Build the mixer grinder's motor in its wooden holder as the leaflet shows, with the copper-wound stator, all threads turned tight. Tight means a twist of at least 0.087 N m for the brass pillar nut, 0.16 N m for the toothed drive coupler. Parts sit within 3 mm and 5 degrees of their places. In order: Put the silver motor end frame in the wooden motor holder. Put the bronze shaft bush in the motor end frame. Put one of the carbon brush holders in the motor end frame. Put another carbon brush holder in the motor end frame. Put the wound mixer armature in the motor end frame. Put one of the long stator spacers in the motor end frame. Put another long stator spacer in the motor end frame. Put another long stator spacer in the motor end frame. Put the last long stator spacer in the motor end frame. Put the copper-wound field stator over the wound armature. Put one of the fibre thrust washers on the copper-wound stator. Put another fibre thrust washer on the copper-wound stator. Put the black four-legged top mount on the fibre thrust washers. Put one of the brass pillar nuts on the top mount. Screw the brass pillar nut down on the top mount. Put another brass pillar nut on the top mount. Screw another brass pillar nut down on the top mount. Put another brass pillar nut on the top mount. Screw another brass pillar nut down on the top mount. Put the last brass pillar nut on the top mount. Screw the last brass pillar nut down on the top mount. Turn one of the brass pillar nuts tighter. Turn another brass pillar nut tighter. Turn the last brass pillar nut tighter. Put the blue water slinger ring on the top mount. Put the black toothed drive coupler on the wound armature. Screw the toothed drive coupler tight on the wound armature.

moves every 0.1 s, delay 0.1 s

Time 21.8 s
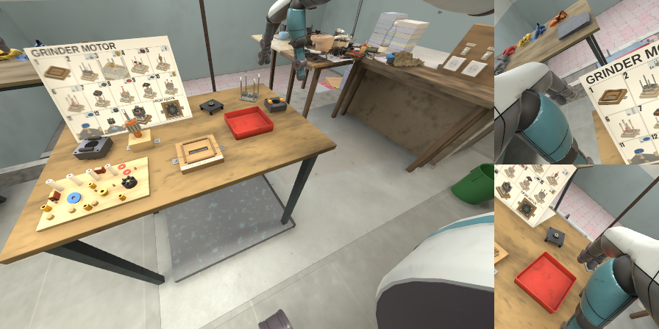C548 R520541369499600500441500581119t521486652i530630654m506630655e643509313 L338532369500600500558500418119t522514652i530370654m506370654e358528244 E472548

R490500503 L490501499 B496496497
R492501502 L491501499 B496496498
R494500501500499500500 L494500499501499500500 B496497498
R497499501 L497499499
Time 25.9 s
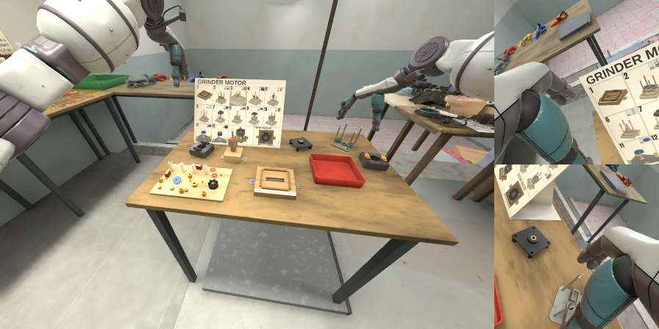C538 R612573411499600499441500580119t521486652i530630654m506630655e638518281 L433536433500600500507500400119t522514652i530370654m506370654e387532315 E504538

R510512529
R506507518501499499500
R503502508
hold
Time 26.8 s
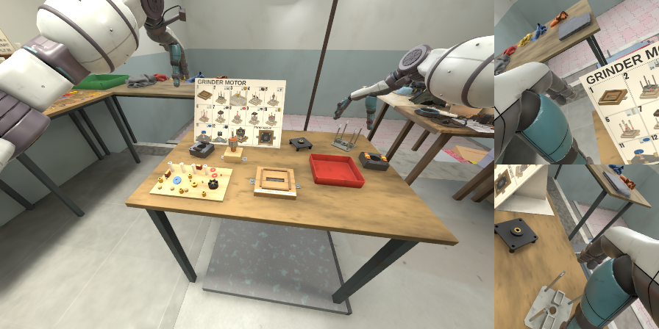C538 R615576420500600500438500578119t521486652i530630654m506630655e630522291 L433536433500600500507500400119t522514652i530370654m506370654e387532315 E504538

Ri493500499m501438471
Ri493500499m502435445
Rm502459451
R500500500500499500500
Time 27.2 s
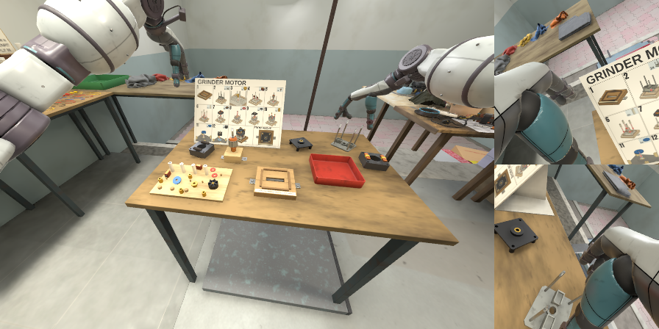C538 R615576420500600500438500579089t521486652i523629653m507561615e630522291 L433536433500600500507500400119t522514652i530370654m506370654e387532315 E504538

Rm501497491
Rm501499493
hold
hold
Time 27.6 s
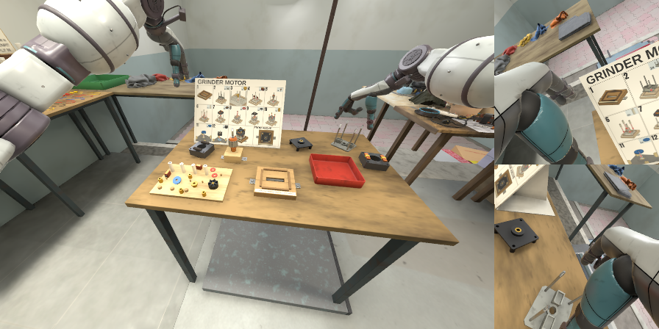C538 R615576420500600500437500578086t521486652i522629653m509555595e630522291 L433536433500600500507500400119t522514652i530370654m506370654e387532315 E504538

hold
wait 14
R502505500500501500500t500502501i500491502
R504512500501502500500t500506501i500489502
R504522500t500509501
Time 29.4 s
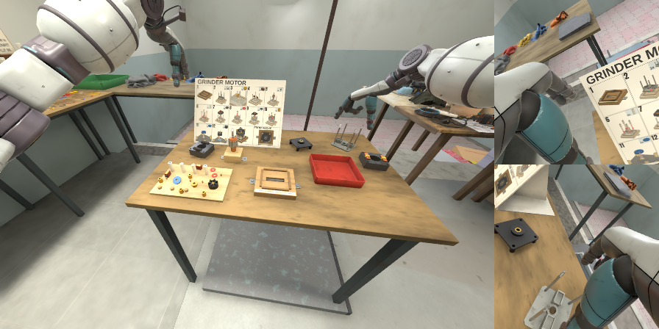C538 R616577420500600500438500579083t521487652i522625654m509555593e631523290 L433536433500600500507500400119t522514652i530370654m506370654e387532315 E504538

R502529500t500506501
R500534500t500504501
R500534500
R500531500t500501500
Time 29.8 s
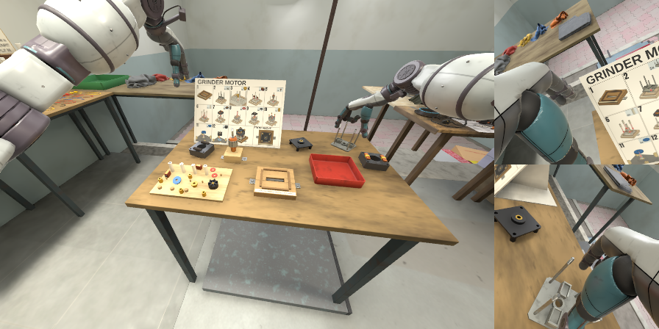C538 R617590420500600501439499579072t522494653i522619655m509555593e632529290 L433536433500600500507500400119t522514652i530370654m506370654e387532315 E504538

R500528500
R500521500t500500499
R500514500i500498500
Rt500505501i500493501m500500498
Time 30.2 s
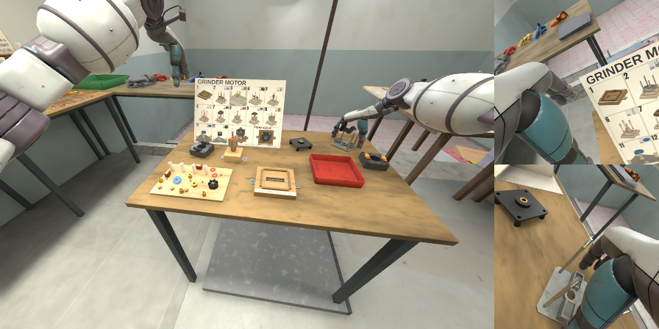C538 R617600420500600501439499579071t522495653i522618655m509555593e632533291 L433536433500600500507500400119t522514652i530370654m506370654e387532315 E504538

R500502500t500502500i500501500m499500500
hold
Rt500500499i500499499m500500501
Rt500503500
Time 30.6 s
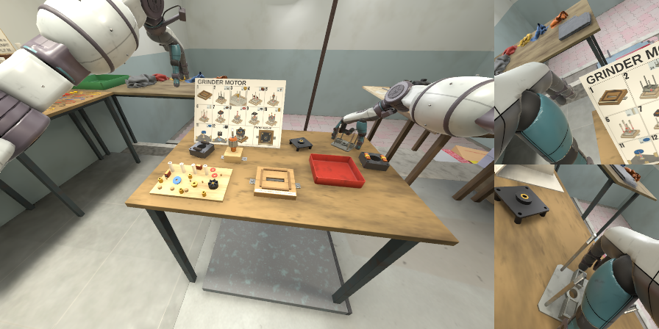C538 R617601420500600501439499579067t522498653i522616655m508554593e632533291 L433536433500600500507500400119t522514652i530370654m506370654e387532315 E504538

Rt500504500i500495500
Rt499505500i499495500
Rt499504500i499494500
Rt500504500i500494500
Rt500504500i500499500
Rt500504500
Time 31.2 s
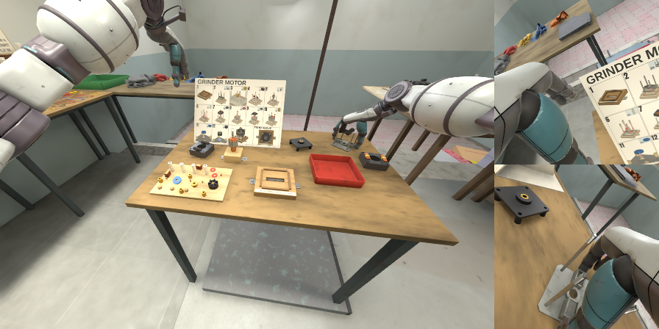C538 R617601420500600501439499579057t521504653i521609654m509555593e632533291 L433536433500600500507500400119t522514652i530370654m506370654e387532315 E504538

Rt500504500i500501500
Rt500501500i500496500
Rt500506500i501491500m500500498
Rt500512500i501485500m500499496
Rt500514500i501485500
Rt500516500i501484500m500500496
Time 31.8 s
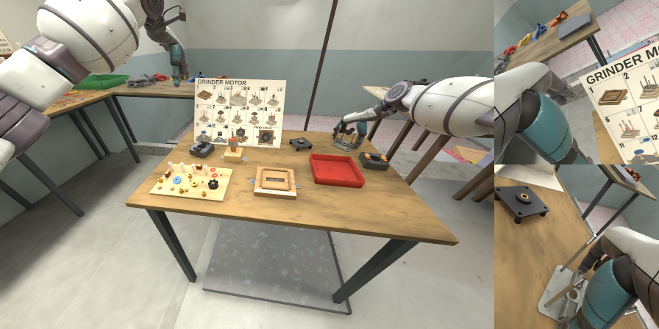C538 R617601420500600501439499579053t521507653i521607654m509554589e632533291 L433536433500600500507500400119t522514652i530370654m506370654e387532315 E504538

Rt501516500m500500496
Rm500500496
Rm500500496
R500496499
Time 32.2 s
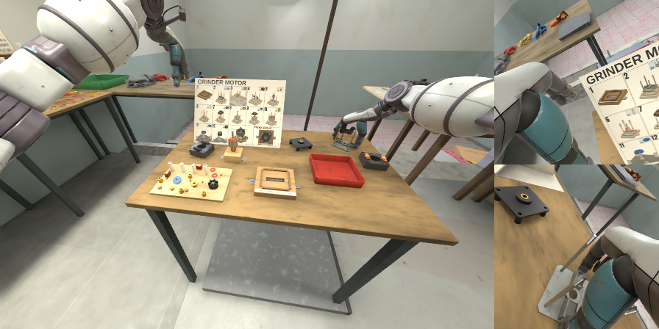C538 R617601420500600501439499579052t521508654i521607655m509554585e632533291 L433536433500600500507500400119t522514652i530370654m506370654e387532315 E504538

R500489499500499500500m500500496
R496477497500498500500
R489465493500497500500m500500497
R479463485500495500500m500501498
